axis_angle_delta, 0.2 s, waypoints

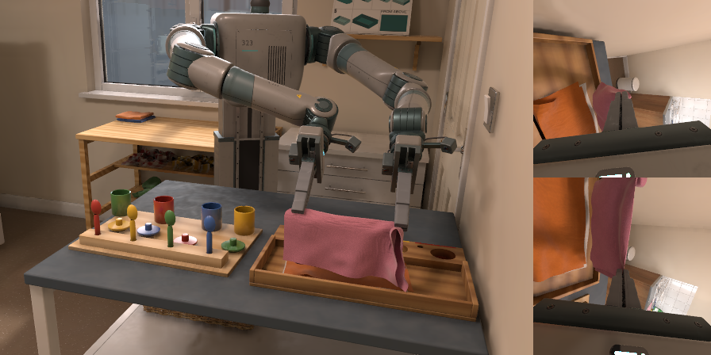R 878 -115 152, 73 -40 -56, 49 -27 83, 2. L 973 53 150, 73 -40 -56, 49 -27 83, 2. Base. Camera 1738 -414 505, -92 25 -30, 25 97 3

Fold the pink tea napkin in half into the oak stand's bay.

right position: 0.0 0.0 -0.1; gripper: 0.5
left position: 0.0 0.0 -0.1; rotation: 0.00 0.56 0.83 0.2; gripper: 0.0
base: 0.0 0.0 0.0
